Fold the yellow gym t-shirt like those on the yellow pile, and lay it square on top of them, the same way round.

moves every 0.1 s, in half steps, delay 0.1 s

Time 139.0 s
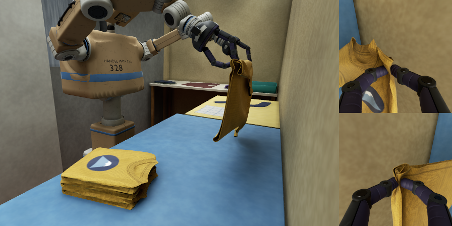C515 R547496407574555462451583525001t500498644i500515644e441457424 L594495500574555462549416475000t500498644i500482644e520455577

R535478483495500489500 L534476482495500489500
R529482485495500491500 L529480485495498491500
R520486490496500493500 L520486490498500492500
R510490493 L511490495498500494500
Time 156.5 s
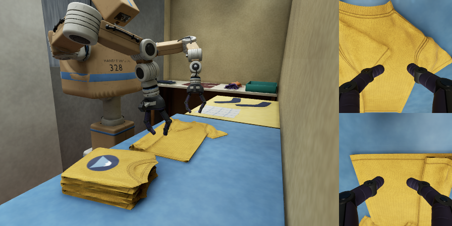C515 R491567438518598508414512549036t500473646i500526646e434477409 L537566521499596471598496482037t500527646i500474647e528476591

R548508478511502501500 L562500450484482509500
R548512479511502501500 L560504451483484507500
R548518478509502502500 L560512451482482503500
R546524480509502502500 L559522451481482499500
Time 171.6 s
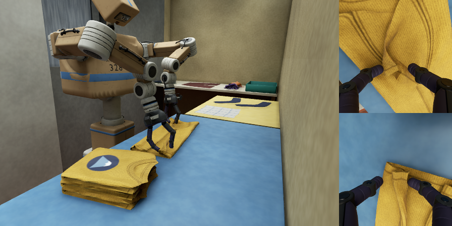C515 R493581438531594485409533523040t500471646i500528647e442486414 L502581522509599486569484430040t500529646i500473646e524480565

R488498503509504516500 L490498503505492511500
R487498504509504516500 L489496505503492512500
R487498506508504514500 L487498506503492512500
R487498506509502516500 L489498505505494511500
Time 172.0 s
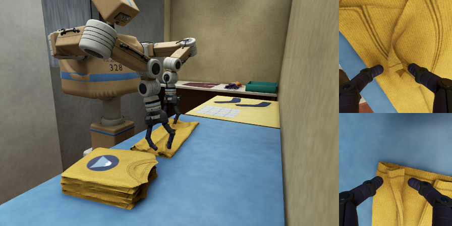C515 R490582438519598491406521528040t500471646i500528647e442485415 L500581522502599489574492433039t500528646i500473646e524481567

R487498506507502517500 L489498505505494511500
R487498506506504515500 L489496505505494509500
R487492506506504513500 L491492505502492506500
R487484506505504509500 L491486505501492502500
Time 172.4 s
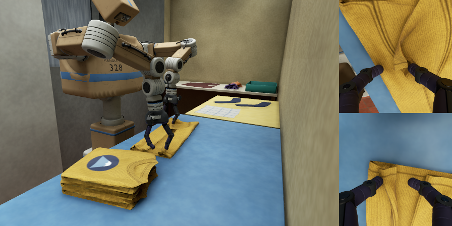C515 R488582440508600496405509531040t500471646i500528647e444485416 L498581523495600493577500437039t500528646i500473646e525481567

R487474506504504507500 L491476505500494500500
R487468504504506507500 L489466505500494500500e496472501
R487460504504506507500 L490460503500494500500
R487458504504504507500e499470504 L490460503500494500500
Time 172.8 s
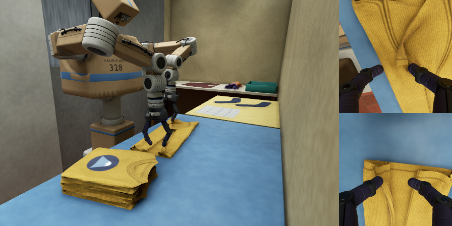C515 R485577440503600499406503534040t500471646i500528647e443482416 L497575524495600493581500441039t500528646i500473646e524476568

R493472504e502478506 L494472502
R497488503501502502500e504494505
hold
hold
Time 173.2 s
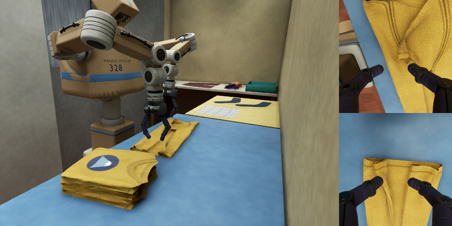C515 R484572441500600500407500536040t500471646i500528647e443479416 L496571524495600492582500442039t500528646i500473646e524474568

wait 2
R499496502
R501496504500498500500 B500500498
R506498507 B500499495
R509498510500496500500 B500499491
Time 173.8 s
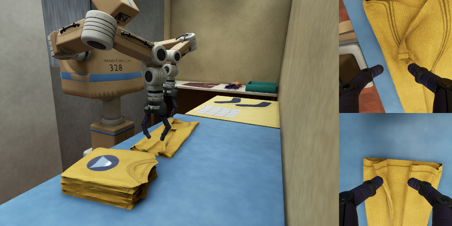C515 R484572441500600500406500535040t500471646i500528647e443479417 L496571524495600493582500442039t500528646i500473646e524474568

R510498514500496500500 B500499489
R515496516500494500500 B500499487
R519496522500494500500 B501499484
R521498523499492498500 B501498482
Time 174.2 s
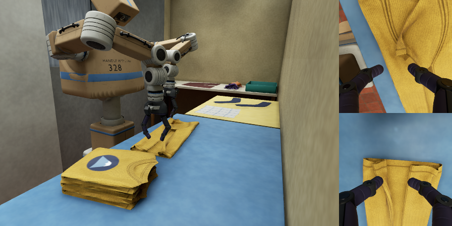C515 R485572441500600500406500535040t500471646i500528647e441479419 L495571521495600493580500439039t500528646i500473646e525474563

R522498525499492498500 B500498481
R524498524500492500500 B500498479
R525496528500492500500 B501498477
R528498529500490500500 B501498476
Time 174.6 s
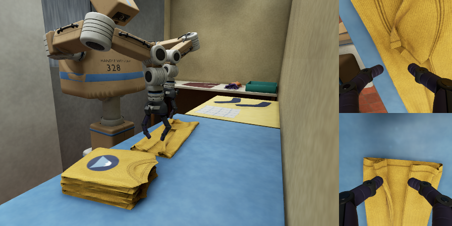C515 R485572441500600500407500536040t500471646i500528647e439480422 L494571515494600493576500435039t500528646i500473646e527474555

R527498527500490500500 B500498477
R528498529499490498500 B500498476
R528496529499490498500 B501497475
R527496527500490500500 B501498476
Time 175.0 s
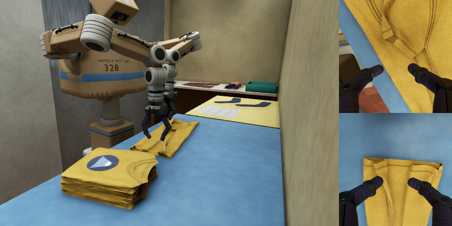C515 R485572441500600500406500535040t500471646i500528647e437480427 L493571509494600493571500430039t500528646i500473646e528474547

R526498526500492500500 B501498478
R525498528500492500500 B500498478
R523498527499492498500 B500498479
R519496523499492498500 B500498481
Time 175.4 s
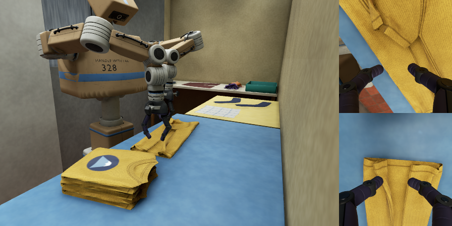C515 R485572441500600500407500535040t500471646i500528647e435481432 L491571503493600494566500425039t500528646i500473646e529474539

R518496520500494500500 B501498484
R517498516500494500500 B501499486
R513498515 B500499488
R508498512499496498500 B500499490
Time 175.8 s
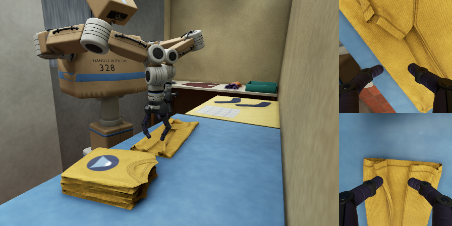C515 R485572441500600500406500535040t500471646i500528647e435482436 L490571499493600494563500422039t500528646i500473646e529474533

R505496509 B500499493
B500500496
R499498502
hold
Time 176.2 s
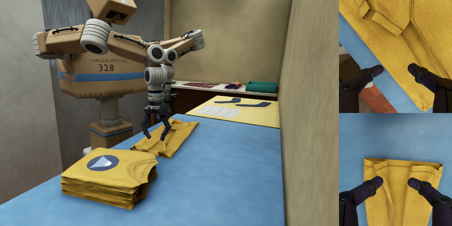C515 R484572441500600500407500536040t500471646i500528647e434482437 L489571498493600494561500421039t500528646i500473646e529474532

hold
hold
R497498503501504498500t500502500i500498500 L501498498500502500500t500499500i500502500
R498498507501508498500t500506499i500491498 L505498494501504498500t500494498i500508498
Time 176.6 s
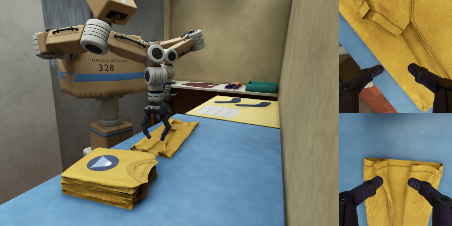C515 R485572441501600500407501537040t500472646i500528647e434482436 L490571498493600494561500421039t500528646i500473646e529474532

R497498511503514497500t500503499i500495499 L511500488501508498500t500497499i500504499
R496500516505520494500t500510497i500485496 L516500483503512495500t500490497i500514496
R497500518506526492500t500499501i500502501 L520500477503516495500t500498500i500503500
R497500520506530492500t500498501 L523500472502518493500t500492498i500512497
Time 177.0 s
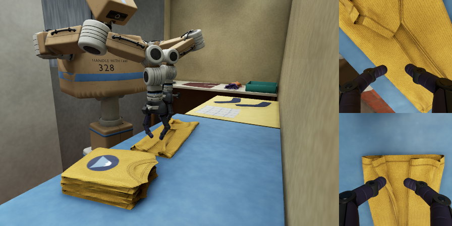C515 R485573444505600503413503549021t500479644i500517644e432483433 L493572494495600497554500416021t500520644i500483644e527474530

R499502523508530491500 L525502472502518493500t500505502i500493502
R499502525508530491500 L526502474502518493500i500492502
R499500525508532491500 L527502473504518493500
R497500524508532491500 L527502473504518493500t500502501
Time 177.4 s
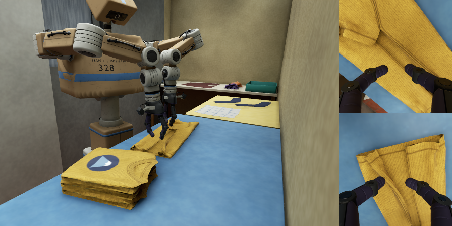C515 R486573449512599506426505568033t500475646i500524646e429486429 L499573488500600499543500410031t500525646i500477646e525474526

R496502522508532491500 L527502471502518493500
R499502523508532491500 L527502471502518493500
R499500525507532489500 L527502473502518493500
R499502525507532489500 L526500474502518493500
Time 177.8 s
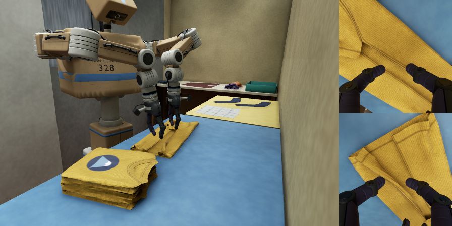C515 R486574454520598508445505583033t500475646i500524646e427489426 L505574482504600501530500405033t500525646i500476646e521474522

R499502525508532491500 L527502473502518493500
R499502525508532491500 L527502473502520493500
R499500525508530491500 L527502473502520493500
R499500525508530491500 L526500474502518493500
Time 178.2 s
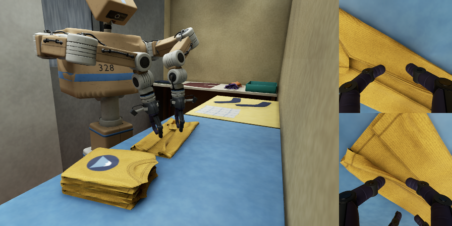C515 R486575459528596507465503594033t500475646i500524646e425494424 L512575476509600503517501401033t500525646i500476646e517474518

R499502523508532491500 L526502474502518493500
R499502525508532491500 L527502473502518493500
R499502525507532489500 L527502473504518493500e474520476
R499502525507532489500 L527500473504518493500e474528476
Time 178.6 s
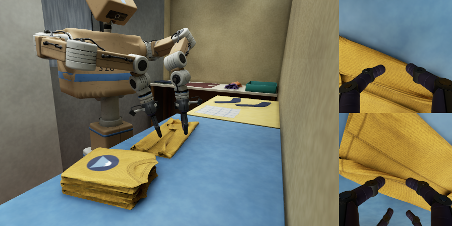C515 R487576464535593505488499599033t500475646i500524646e425498425 L518576470513599504504503400033t500525646i500476646e512477514

R500502521506528492500 L522502477502516493500e480528481
R499500519505524494500 L520502482501514496500e485522486
R498500515503516497500 L514500490501510496500e486518489
R499498511503510497500 L508498493501506498500e488514489
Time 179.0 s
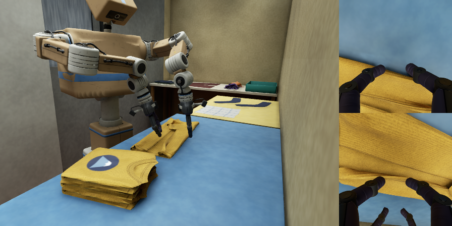C515 R487576467540592502505496600033t500475646i500524646e426500427 L522576466517598504494505400033t500525646i500476646e509481511

R499498504501506498500 L503498497499504498500e493510496
R499498502
hold
hold
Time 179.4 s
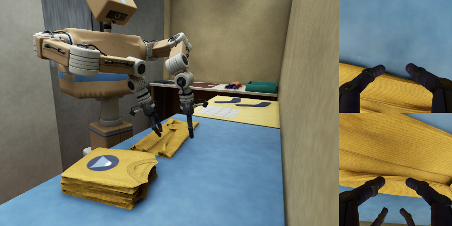C515 R488577468541591502508495600033t500475646i500524646e426501427 L523577465518598504492505400033t500525646i500476646e508482511

B500500499
B500499490
B501497474
L496496501 B501496456
B501495442
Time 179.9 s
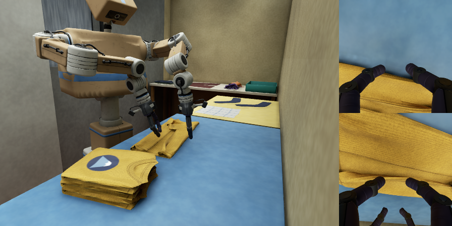C515 R484576464541591499512495599033t500475646i500524646e419501426 L520577460518598503488505401033t500525646i500476646e507481504

B501494434
B502494434
B502495443
B501496455
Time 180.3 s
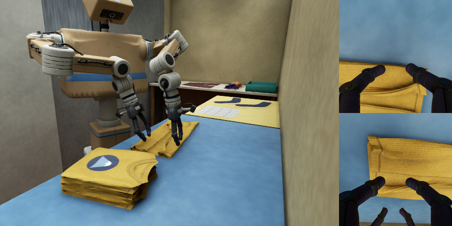C515 R470576450540591492530495595033t500475646i500524646e399501425 L504576439518598500470505405033t500525646i500476646e500481486

B500497473
hold
hold
hold
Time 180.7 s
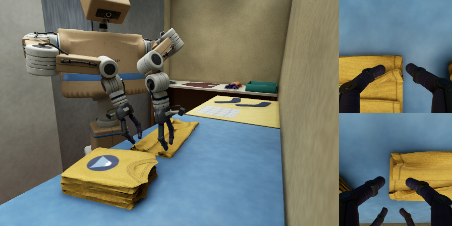C515 R464576446540591490536495593033t500475646i500524646e394501425 L497576433518598498464505407033t500525646i500476646e497481481

hold
hold
hold
R496500501 L499500502
R496504501 L498504501
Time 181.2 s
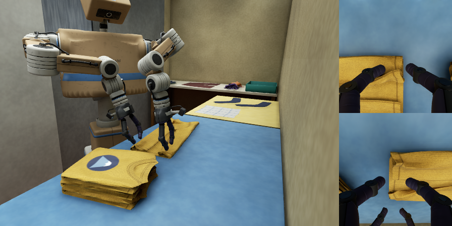C515 R465577446540591490536495593033t500475646i500524646e394501425 L498576433518598498464505407033t500525646i500476646e497482481

R494512502 L496510499e492526494
R492516500 L496516499
R489520499 L496522499
R489524499 L495524497
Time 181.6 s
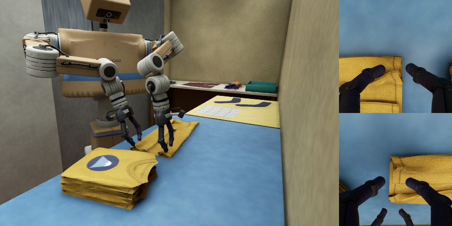C515 R464580446540591489536495593033t500475646i500524646e392503425 L497580433518598498464505407033t500525646i500476646e495486481

R490522501500498500500 L495522497
R492518500 L496518499500498500500e482532497
R494512500 L496512501e487528498
R496508501 L499508502
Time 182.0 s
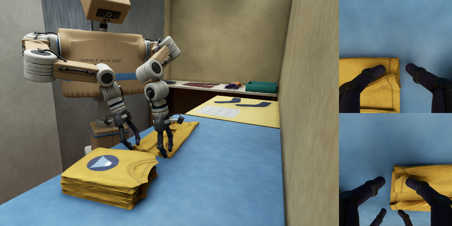C515 R462585446540591490535495593033t500475646i500524646e391506424 L496584431518598499465505407033t500525646i500476646e493491480

L499502502
R499498502
hold
hold
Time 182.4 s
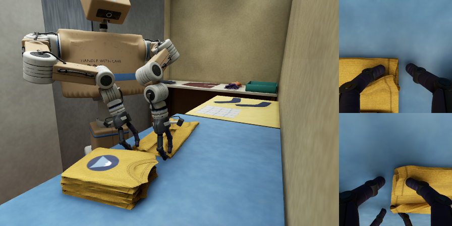C515 R462585446540591490535495593033t500475646i500524646e390507424 L496585431518598499465505407033t500525646i500476646e492492480

hold
R500500500 L499500504
R501502502
R501502502 L501502504
R501500502 L501502504
R501500502 L499502504i500500501
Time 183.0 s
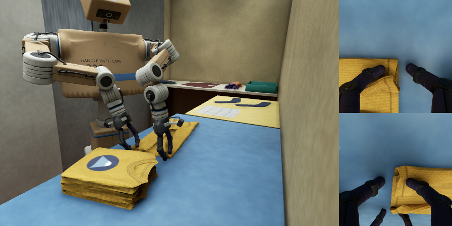C515 R462586445540591490535495593033t500475646i500524646e390507425 L496586431518598499465505407033t500525646i500476646e492493480

R501502502 L499502504
hold
hold
hold
Rt500504500i500496500 Lt500495500i500505500
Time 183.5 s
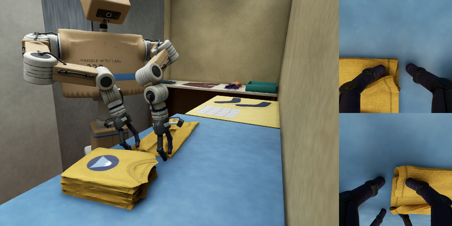C515 R462586446540591490535495593032t500475646i500524646e390507425 L496586431518598499465505407033t500525646i500476646e492493480

hold
Rt500504500 Lt500495500
Rt500504500i500496500 Lt500495500i500505500
Rt500504500 Lt500495500
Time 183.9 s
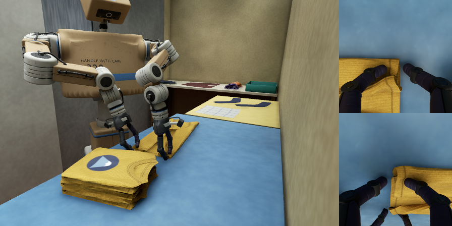C515 R462586446540591490535495593025t500479646i500521646e391508425 L496586431518598499465506407024t500519646i500479646e492493480

Rt500504500i500496500 Lt500495500i500504500
Rt500504500 Lt500495500i500504500
Rt500504500i500496500 Lt500495500i500504500
Rt500504500 Lt500495500
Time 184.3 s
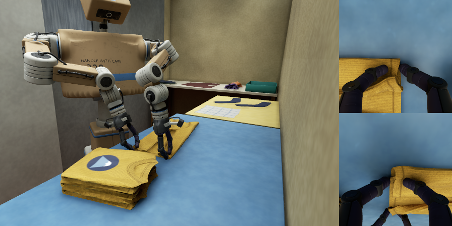C515 R462586446540591490535494593018t500485646i500519646e390508425 L496586431518598499465506407016t500513646i500481646e492493480

Rt500504500i500501500 Lt500495500i500499501
Rt500504500 Lt500495500
R498502501t500504500 Lt500494499i500499500
Rt500504500 Lt500494499
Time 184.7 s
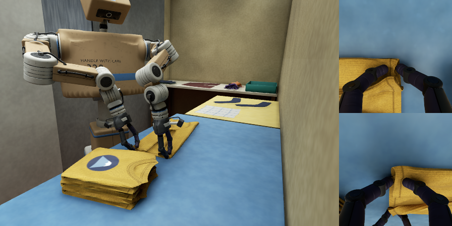C515 R462587445540591490535494593013t500489646i500519646e390508425 L496586431518598499465506407011t500508646i500480646e492493480

Rt500504500i500502501 Lt500494500
Rt500504500 Li500499500
R500502500t500505500 L499502502t500496498i500508498
Rt500505500 Lt500485491i500526490
